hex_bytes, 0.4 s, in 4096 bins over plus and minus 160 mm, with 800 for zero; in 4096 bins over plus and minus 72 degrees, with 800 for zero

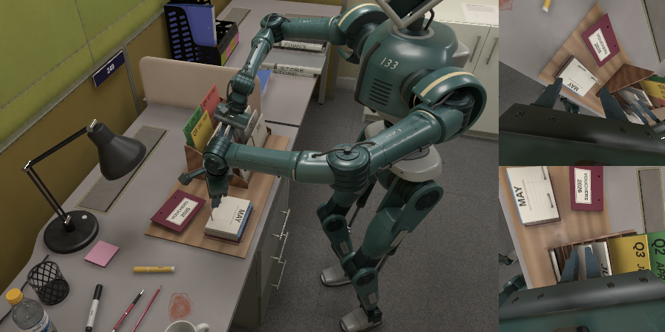R -103 862 1082, -34 91 -23, -92 -28 28, 13. L -118 818 804, -16 94 30, -22 -33 92, 70. Base. Camera 1047, -1 67 74, 100 2 0

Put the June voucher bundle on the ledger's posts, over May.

641A047089A6802897E0E8008008008008008005D1800800800
